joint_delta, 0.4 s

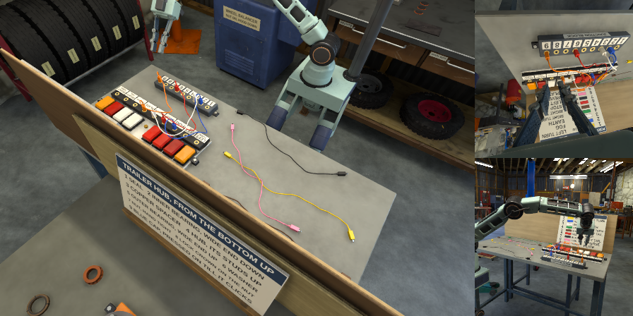R joints 81 49 28 51 23 74 -82, 443 -553 183, 67 15 -72, -23 97 0, 22. Torso joints 250. Base. Camera 1117 274 836, -50 -31 -81, -56 83 3

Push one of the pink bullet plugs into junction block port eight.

R501500500500500501500500 B580499500
